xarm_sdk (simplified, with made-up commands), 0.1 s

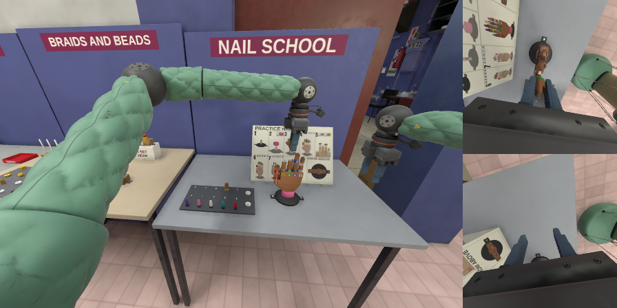R 811 -266 181, 0 0 -100, -97 -25 0, 53. L 796 16 259, 0 1 -100, -96 -27 0, 18. Camera 144 30 521, 84 32 -44, 35 -94 0
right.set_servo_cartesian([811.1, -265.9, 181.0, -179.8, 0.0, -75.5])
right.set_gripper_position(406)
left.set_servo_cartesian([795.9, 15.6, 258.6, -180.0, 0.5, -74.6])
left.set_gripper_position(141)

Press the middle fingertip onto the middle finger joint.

right.set_servo_cartesian([810.9, -265.0, 181.2, -179.8, -0.1, -75.5])
left.set_servo_cartesian([796.4, 12.6, 257.0, -179.9, 0.2, -74.6])
left.set_gripper_position(2)
